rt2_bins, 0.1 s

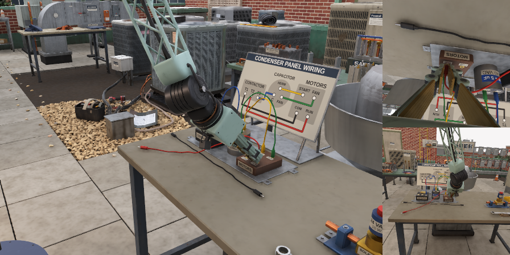R 799 -665 70, 72 -1 -69, 1 100 -1, 11. Base. Camera 105 -1343 535, 52 77 -36, 83 -56 -1

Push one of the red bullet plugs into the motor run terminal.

0 128 128 128 128 128 128 255 128 128 128
